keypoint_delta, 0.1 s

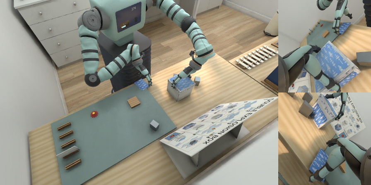R -10 707 622, -4 99 -13, 61 -8 -79, 81, tips 13 -19 98, 18 98 99, 3 98 100. L 202 645 540, 0 100 0, 87 0 49, 81, tips 13 23 96, 17 -101 96, 3 -101 99. Base. Camera 740, -5 80 60, 100 7 0

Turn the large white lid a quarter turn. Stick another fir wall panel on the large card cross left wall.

R500502500498500500499501500t500500500i500500500m500500500 L500501500496499498504499502t500500500i500503502m500501500
